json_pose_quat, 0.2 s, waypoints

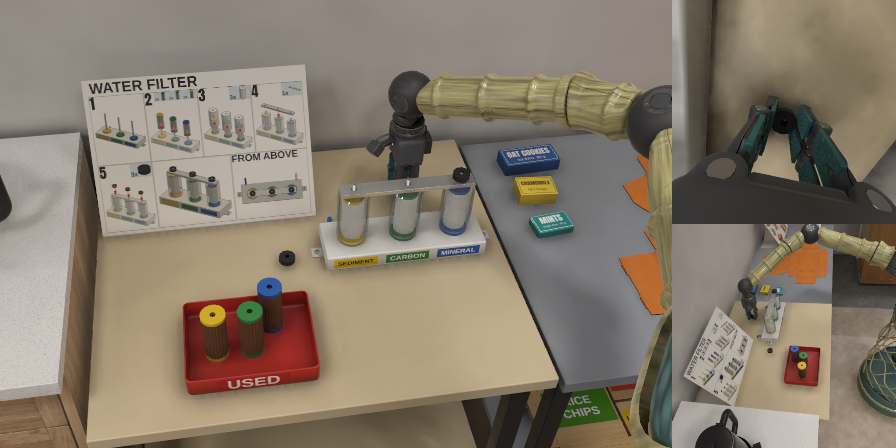R 804 -657 20, 0 0 -100, 75 -66 0, 27. Camera 135 426 1132, 44 -57 -70, -78 -63 2
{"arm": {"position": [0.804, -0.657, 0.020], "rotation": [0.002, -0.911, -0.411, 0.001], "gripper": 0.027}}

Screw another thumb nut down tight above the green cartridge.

{"arm": {"position": [0.804, -0.657, 0.042], "rotation": [-0.001, -0.913, -0.408, 0.002], "gripper": 0.017}}
